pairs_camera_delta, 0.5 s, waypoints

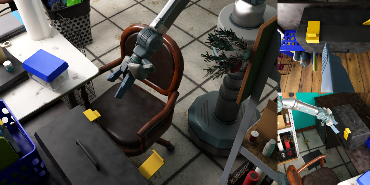R -79 9 1196, -49 83 28, 46 52 -72, 90. Camera 1968, -5 -65 -76

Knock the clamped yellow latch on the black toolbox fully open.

position x=-129 y=+38 z=-8 rotation rx=+1.1 ry=-17.1 rz=+6.1
